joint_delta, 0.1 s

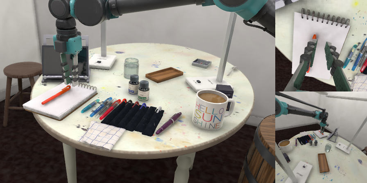R joints -86 61 102 -2 90 100, 282 835 63, 3 -1 -100, -24 -97 0, 22. Camera -484 476 432, 89 13 -44, 17 -98 5

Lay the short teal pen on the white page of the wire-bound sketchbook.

R486440556505500521500
